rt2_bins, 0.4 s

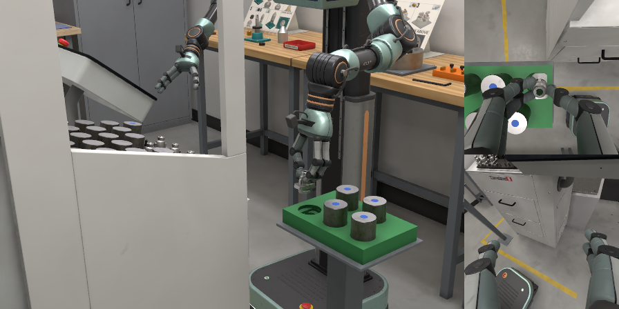R 372 -326 92, 65 49 -57, 53 -84 -12, 126, tips 0 -75 146, 12 74 147, -12 74 147. L 531 572 95, 26 2 -96, -1 -100 -3, 14, tips 0 15 144, 12 -16 146, -12 -16 146. Base. Camera 1349 1575 620, -50 -79 -35, -84 54 -3

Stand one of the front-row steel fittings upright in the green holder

0 128 128 128 128 128 128 0 128 128 128 128 128 128 128 128 128 125 136 100 129 140 124 255 128 128 128 128 128 128 128 128 128 128 128 128
